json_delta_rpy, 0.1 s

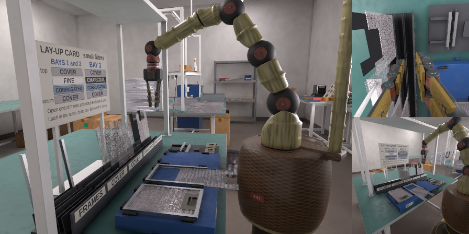R 322 -550 1016, 2 -1 -100, -62 79 -2, 22. Base. Camera 1003 461 1152, -63 -76 -17, -77 64 -2

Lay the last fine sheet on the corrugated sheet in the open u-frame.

{"arm": {"position": {"x": 2.8, "y": -18.9, "z": -2.6}, "rotation": {"roll": 1.8, "pitch": 1.4, "yaw": 0.0}}}
